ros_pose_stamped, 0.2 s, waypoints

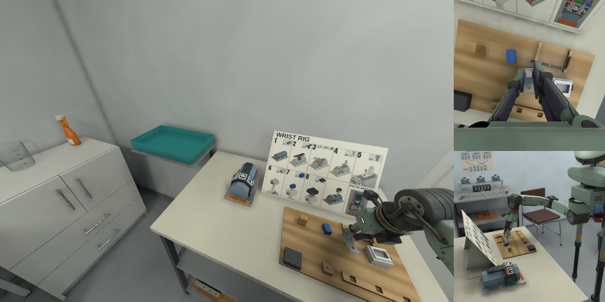R 642 -244 883, 33 7 -94, 23 -97 1, 15. Base. Camera 239 33 1360, 79 31 -53, 37 -93 0
pose: {position: {x: 0.6417, y: -0.2437, z: 0.8830}, orientation: {x: -0.979, y: -0.112, z: -0.171, w: 0.016}}
gripper: {position: 0.0151}
base: {forward: 0.0000, left: 0.0000, turn_left: 0.000}

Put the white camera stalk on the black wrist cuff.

pose: {position: {x: 0.6454, y: -0.2067, z: 0.9060}, orientation: {x: -0.980, y: -0.106, z: -0.166, w: 0.000}}
gripper: {position: 0.0003}
